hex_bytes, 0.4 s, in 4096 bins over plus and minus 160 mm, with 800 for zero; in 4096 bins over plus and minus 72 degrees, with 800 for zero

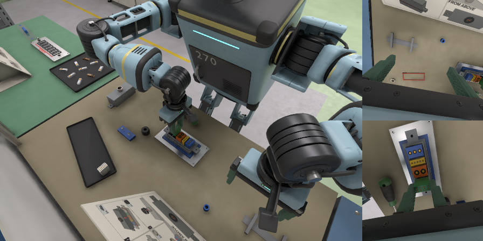R -22 566 419, -1 100 -1, -65 -1 -76, 31. L 158 438 135, 0 100 0, -76 0 65, 110. Base. Camera 1504, -1 78 62, 100 1 0

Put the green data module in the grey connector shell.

7F97FE92A7FD809800FFF800800800800800800000800800800
